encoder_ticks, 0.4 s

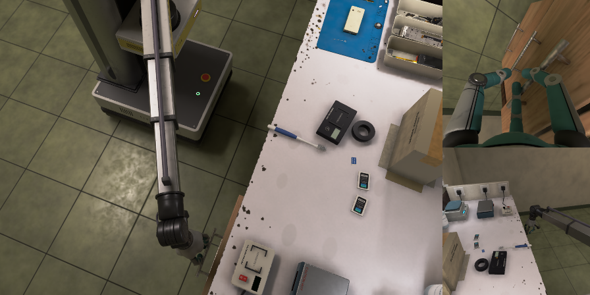R joints 61 204 204 12 -84 -63, 515 -743 25, 24 0 -97, 97 1 24, 21, tips 0 -18 147, 15 11 147, -17 10 147. Torso joints 274. Camera 636 -836 1242, -14 35 -93, 93 36 0
2746,204,204,2189,1097,1337,21,0,-18,147,15,11,147,-17,10,147,274

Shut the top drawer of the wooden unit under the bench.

2724,211,211,2189,1102,1356,23,0,-18,147,17,10,147,-15,13,147,274
